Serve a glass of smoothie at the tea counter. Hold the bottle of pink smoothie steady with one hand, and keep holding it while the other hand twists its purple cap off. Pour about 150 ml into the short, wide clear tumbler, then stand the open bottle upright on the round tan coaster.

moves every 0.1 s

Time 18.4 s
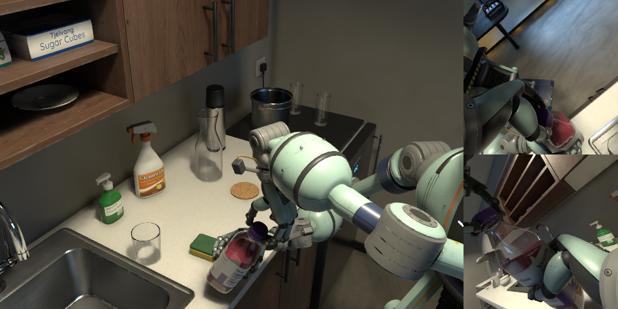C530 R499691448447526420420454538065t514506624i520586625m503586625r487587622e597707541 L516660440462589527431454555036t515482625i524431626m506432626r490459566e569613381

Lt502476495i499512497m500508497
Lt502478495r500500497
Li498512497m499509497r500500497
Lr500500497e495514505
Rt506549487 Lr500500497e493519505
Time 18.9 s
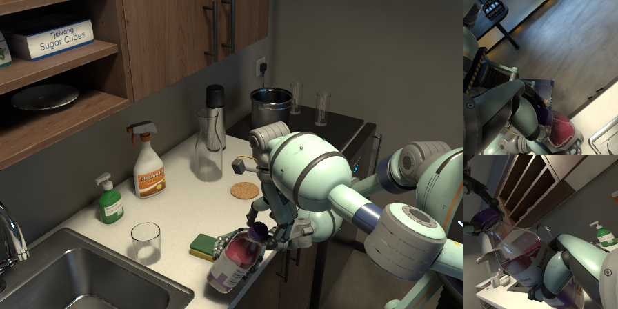C530 R499691448447526420420454538065t514506624i520586625m503586625r487587622e597707541 L516660440462589527431454555033t515480624i524432626m506432625r490459561e568614381

L503500500502495499500
L503500500506487497500r500499497
L504499500510477494500
L504499500514468490500t505476494i498513496m500511496r500499498
L503499501518460488500t509473493i498514496m500513495r500499498
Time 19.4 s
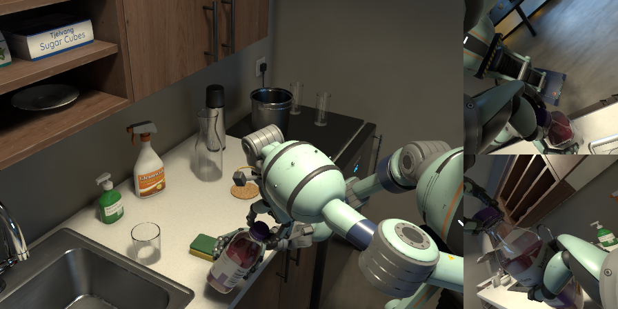C530 R499691448447526419420454538065t514506624i520585625m503586625r487587622e597706541 L516660441462589526414456526032t507479624i525434625m506430625r490458557e566620377

L503499501521453487500t515471492i497514496m499515494
L503498500523450486500t517471492m499517494r499499499e497523463
L502498500523450485500t519470492i497510497
L502497500523450485500e504522457
L502498501523450485500t508471491i498513495m499515494
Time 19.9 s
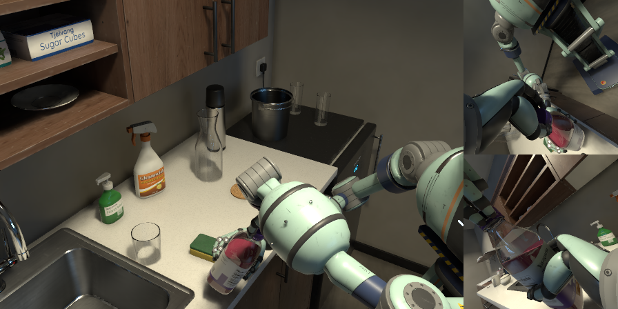C530 R499691448447527419419454538065t516506624i520585625m503586625r487586621e597706541 L516660441462589526423486438031t520478624i524434626m506432625r489457556e566629356

L502498500522452486500t501472491i498515495
L502498500521455487500t498473492i498516495e512512463
L502498500519460489500
L503498500515468491500t497473491
L503498501512474493500t498474492e508492487
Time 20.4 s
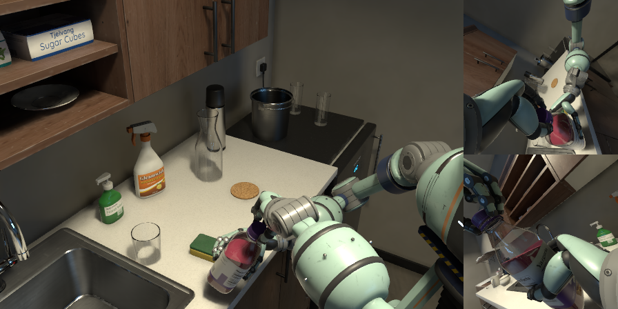C530 R499691448447527420420454538065t515506624i520585625m503586625r487586621e596707541 L515660441462589527488524404031t520478624i524434626m506431625r489457556e574631336

L503498501511477493500t498476493i498513496m500512495
L503498501511477493500t499479495i498511497m500511496
Rt503549487r501493500 L504499501510479494500
L505499502509481494500
L504499501509482494500
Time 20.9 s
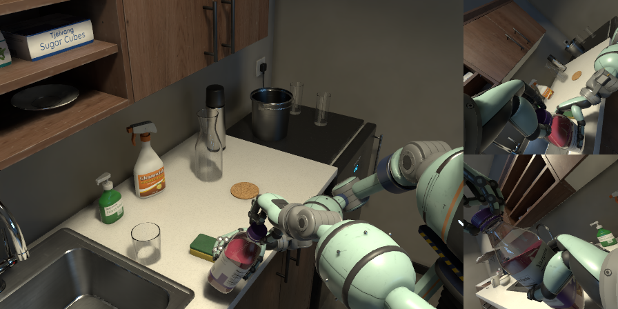C530 R499691448447527420420454538065t515506624i520585625m503586625r487586621e597706541 L515660441462589527529539412032t516479624i524434626m506431625r489457556e578618333

L503499501509481494500
L503499500508481494500
L503500500510477493500
L502499500513470492500
L502499500516464490500
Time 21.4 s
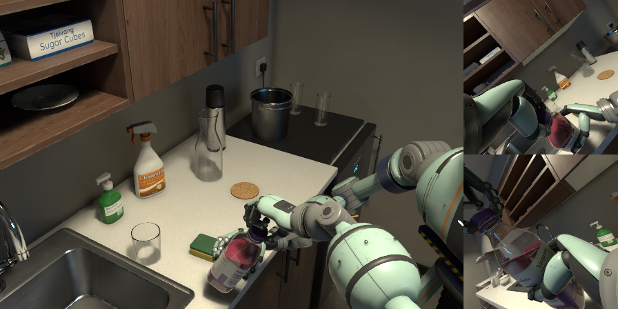C530 R499691448447527420420454538065t514506624i520585625m503586625r487586621e597706541 L515659441463589527565546440032t516479624i524434625m506431625r489457556e576628333

L502498501518458488500t501477494m500512495e484520523
L502499500520453487500t501475493i498512496m500513495
L502499500521451486500t502473492i498513496m500514494e481510542
L502499500522450485500t502471492m499515494
L502499499522450485500i497513496e485506548
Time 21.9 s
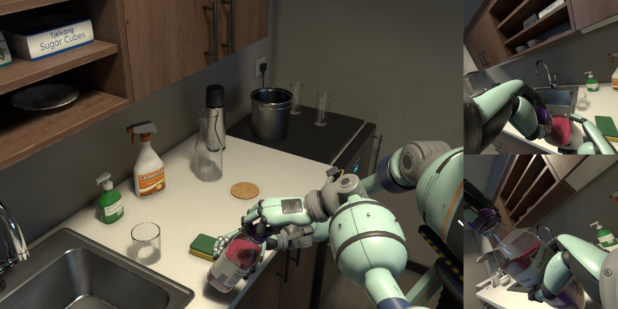C530 R499691448447527420420454538065t513506624i520585625m503586625r488587621e597706541 L515659440463588528592531524031t515479624i525435625m507431625r489457556e567634351

L503500499521450485500e491488545
Rt507550488r500493500 L504499499521450485500e497470542
L504499500521450485500e502463538
L504498500521450485500e506463533
L504498499520452486500e508467530
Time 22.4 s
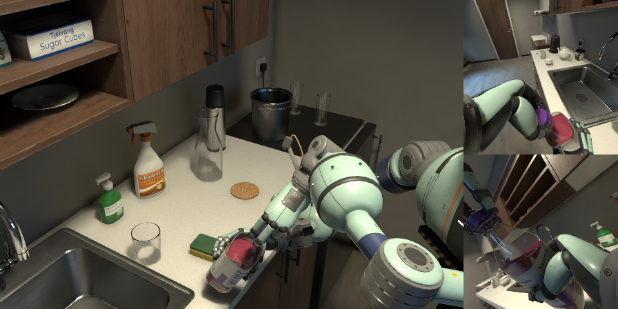C530 R499691448446526420420453538065t512505624i521585625m504586625r488587622e597707541 L515660440462589527538488592031t515479624i524435625m506431625r489457556e566620372

L504498499515465490500e506480520
Rt509550487 L503498500509481494500e503492510
L503499500504491497500
L503499500503493498500e500501505
L504499500503493498500
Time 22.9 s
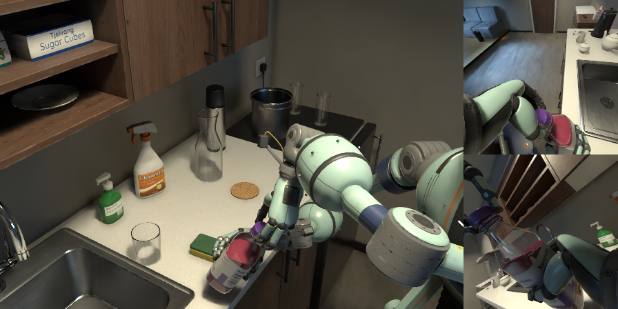C530 R499691448446526420420453538065t514505624i521585625m504586625r488586622e597707541 L516659440462589527499471596031t516479624i523435625m506431625r489457556e569612378

L504499501503494498500e500499506
L506502505502495497500e511476514
L505499502503494498500e524453522
L503493498503494499500e521464516
L504490496502497500500e506491504
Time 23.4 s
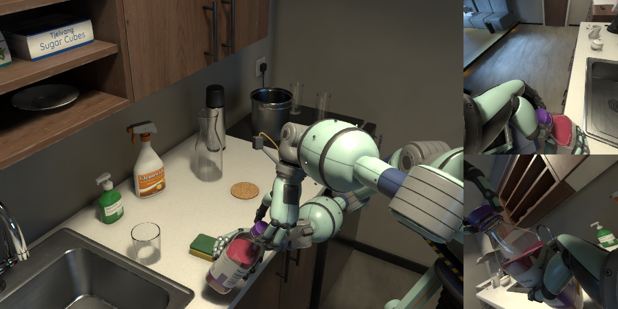C530 R499691448446526420420453538065t514505624i521585625m504586625r487586622e597707540 L516659440462589526487466593031t516479624i523435625m506431625r489457556e577596384

L507490496e496506495
L507487494e496506493
L509483494e498502493
L511480495
L510484498
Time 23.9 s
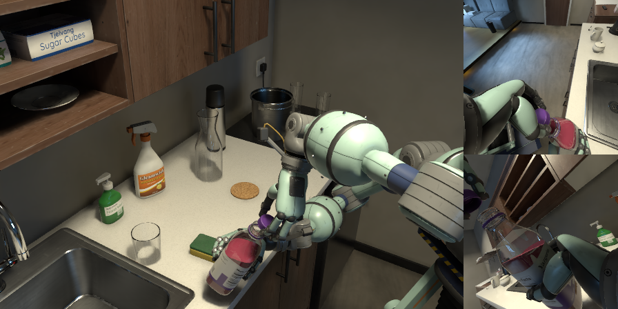C530 R499691448447526420420454538065t516505624i520585625m503585625r487586622e597707541 L519652437462589527487466593031t516479624i523435625m506431625r489457556e579593380

L507493499t501472491
hold
hold
hold
hold
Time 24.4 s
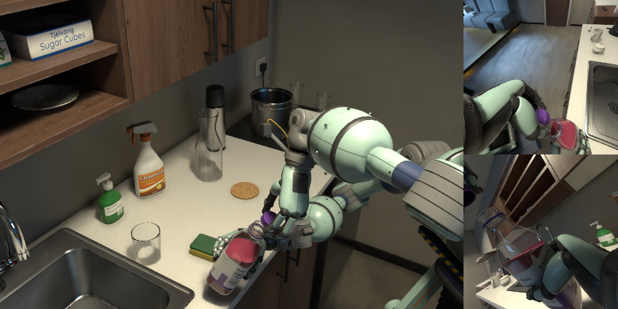C530 R499691448447526420420454538065t516505624i520585625m503585625r487585622e597707541 L519651437462589527487466593031t515479624i523435625m506431625r489457556e580593379

R499495509502502498500 L503498501499504500500e492512499
R494493519503504497500t504550488r500494499 L503498500498508500500e489516495
R488489530505507496500 L502498500496513500500e487519493
R485489535506510495500 L501498500495516501500e488518493
R483487539507511494500 L500499501494518501500
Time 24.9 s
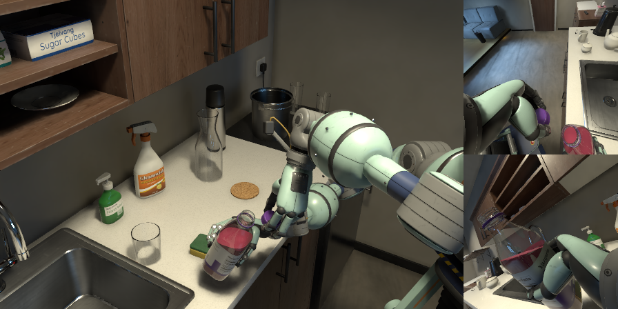C530 R494688459441534427421456543065t516505624i520585625m503585625r487585622e593698548 L519650437467590528503471596031t515479624i523435625m506431625r489457556e577597376

R483488539507510494500 L500501501494518500500
R483488539508511495500e484474510 L498503503494518500500e491515497
R482491539508511494500t503550488r500493499e484478506 L496507504495518500500t500472492e487521496
R480494538507511494500e484482503 L493510505495518500500e488520498
R479496538507512494500e484487500 L491512505495518501500e490518500
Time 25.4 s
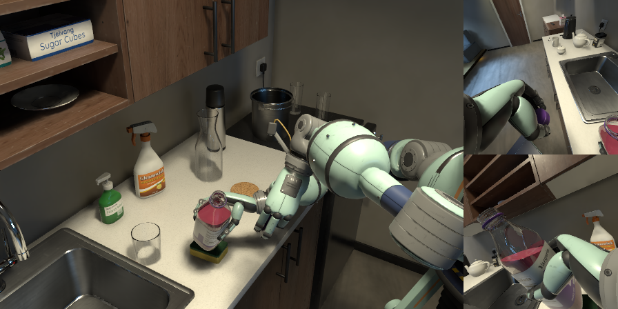C530 R483685479433549444426459553065t516505624i520585625m503585625r487585621e589684556 L517653439477593529534480592031t514479624i523435625m506431625r489457556e574601374

R479499538508512494500e484492496 L491513506494518501500e489521501
R479500537508511494500e483496493 L491515507494518500500e488525501
R479503536507511494500e482500490 L490515507495518500500e488525502
R478506534507512494500e481504487 L489516507495518501500e489526501
R477507533508512494500e479506484 L489517507495517501500e489527502
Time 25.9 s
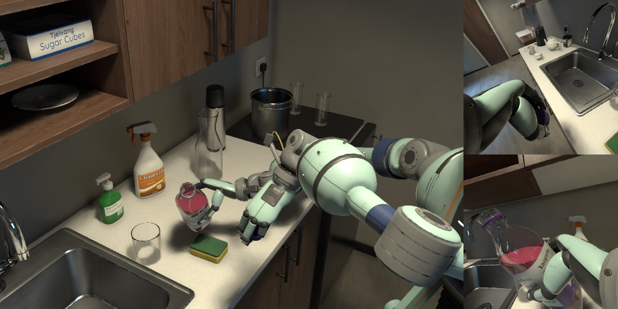C530 R470688499430562465433460563065t515505624i520585625m503585625r487585621e584679556 L511661442486596525562489578031t513479624i523435625m506431625r489457556e570610374

R477507533508511494500e478507482 L489518507495517500500e489526503
R478507533508511494500e478507480 L489519508495518500500e490527503
R480507531509511493500e477507479 L490520508494518501500t503472491e491529503
R484506528511509493500t502550488i500473496e476506479 L491522508494518501500e492529504
R489506522512507493500e478505480 L491523509495518501500e492531505
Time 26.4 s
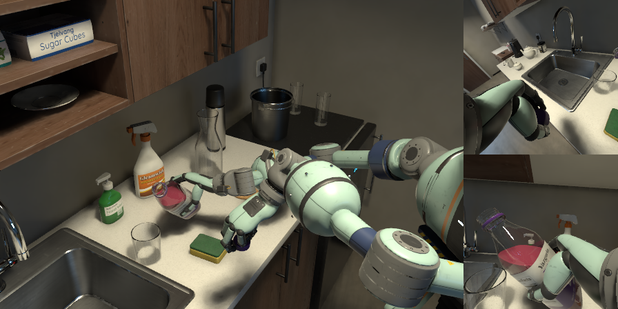C530 R458694517434574489441457568065t515505624i520585625m503585625r487585621e576680551 L504673446493598519584496554031t514479624i523435625m506431625r489457556e566622375

R496504515513504494500e482503483 L491525509495517500500e493532505
R502501508514502494500e485501486 L492528510495517500500e494531507
R505501505514501494500e487501488 L493531510495518500500e495535507
R506501504512500495500 L493532510495518501500e496534508
R505501504510500496500 L494535511495518501500e497536510
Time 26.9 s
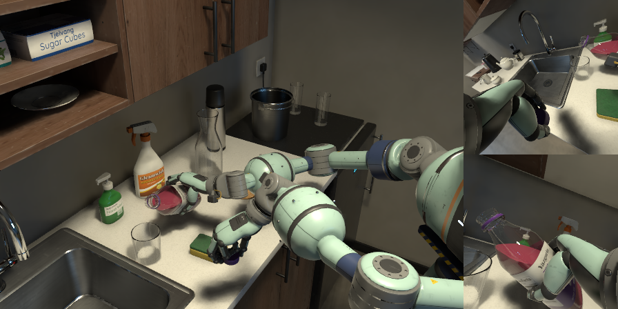C530 R457698522443581510438449560065t515505624i520585625m503585625r487586621e573679548 L498688452498599511597499525031t514479624i523435625m506431625r489457556e563636377

R505501504508500496500 L494537511495518501500e498537513
R504500503506500497500 L494541512494518500500e501538515
R504499503505500497500 L494542511494517500500e503538517
R504496502504500498500t504553485i500468494m501481497r501493500 L496538510496515501500t504472492e504535515
L498536506497511501500
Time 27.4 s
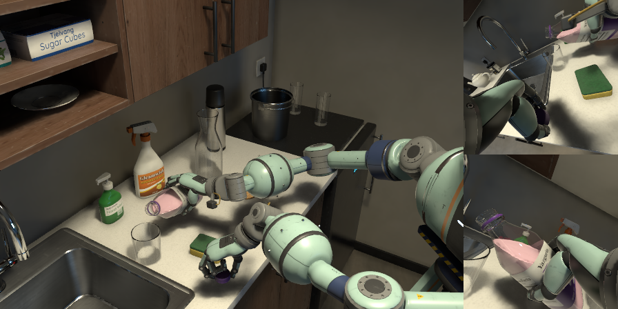C530 R457700524447583519435447554065t515505624i520585625m503585625r487586621e572678548 L494709457500600501600500494031t514479624i523435625m506431625r489457556e563653383

R504497500501500500500 L501529503498507500500
L502522501
L503516500
L504511500
L504505499e503512506
